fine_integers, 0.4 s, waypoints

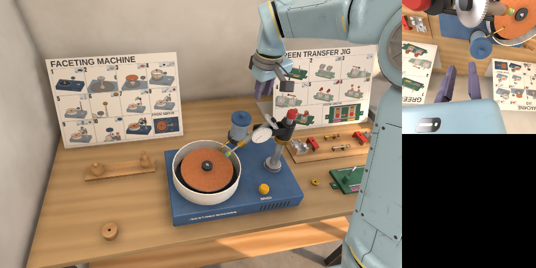R 70 -479 293, 0 -1 -100, 93 36 0, 25. Base. Camera 344 29 690, -16 -69 -71, -98 19 4
7001,-47878,29281,17740,25833,-46,2454,0,0,0

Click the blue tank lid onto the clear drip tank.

4306,-47836,31383,17748,25841,-11,2454,-12,0,-4
